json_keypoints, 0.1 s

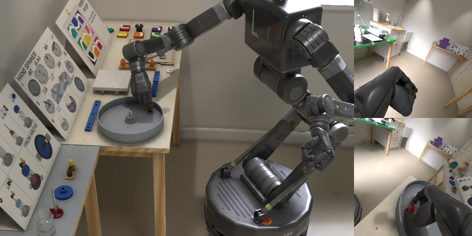R 532 -55 56, -16 9 -98, 31 95 4, 8, tips 17 30 125, 17 61 126, 7 45 63, -10 43 56, -22 42 50. L 290 608 164, 80 19 -57, 23 -97 0, 0, tips 21 -44 81, 17 -48 124, 6 -44 74, -10 -41 66, -22 -39 60. Base. Camera 1117 1516 1162, -33 -75 -57, -91 41 0
{"right": {"points": [551.4, -65.6, 173.7, 527.8, -67.8, 55.2, 536.3, -41.3, 56.3], "thumb": [17.4, 30.1, 124.5], "index": [16.6, 60.6, 125.8], "middle": [6.7, 45.4, 63.0], "ring": [-9.8, 43.4, 55.5], "little": [-22.1, 42.1, 50.4]}, "left": {"points": [193.6, 585.1, 232.6, 292.0, 598.1, 164.4, 287.3, 617.6, 164.3], "thumb": [21.0, -44.5, 80.6], "index": [17.2, -47.7, 124.5], "middle": [6.1, -43.6, 74.3], "ring": [-9.6, -40.6, 66.3], "little": [-22.2, -38.8, 59.8]}, "base": [0.0, 0.0, 0.000]}

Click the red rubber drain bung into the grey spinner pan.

{"right": {"points": [551.4, -65.5, 175.4, 528.8, -64.0, 57.1, 534.9, -44.9, 57.9], "thumb": [19.0, 49.2, 118.5], "index": [18.9, 42.5, 118.8], "middle": [6.6, 45.1, 62.2], "ring": [-10.2, 43.1, 55.8], "little": [-21.8, 42.1, 50.3]}, "left": {"points": [193.6, 585.2, 232.4, 291.9, 598.4, 164.1, 287.2, 617.8, 164.1], "thumb": [20.6, -44.4, 80.5], "index": [16.6, -47.6, 124.4], "middle": [6.0, -43.9, 74.4], "ring": [-9.7, -40.0, 66.7], "little": [-22.3, -38.6, 59.5]}}
